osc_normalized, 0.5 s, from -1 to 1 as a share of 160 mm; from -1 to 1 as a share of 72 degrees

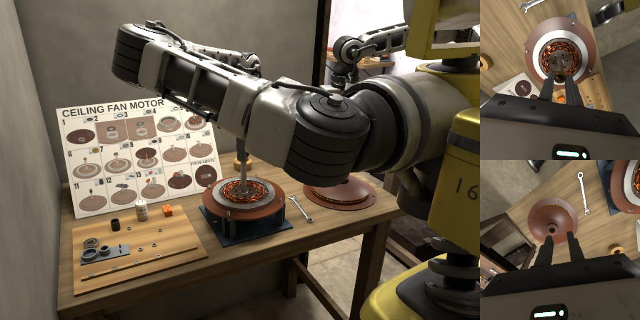R 402 -149 208, 1 0 -100, 38 93 0, 28. L 443 114 188, 0 0 -100, -70 71 0, 22. Base. Camera -254 493 542, 80 -42 -42, -47 -88 -1

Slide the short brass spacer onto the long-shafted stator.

[0.000, 0.000, 0.000, 0.000, 0.000, 0.000, 0.50, -0.001, -0.001, -0.403, 0.000, 0.000, 0.000, 0.72, 0.000, 0.000, 0.000]
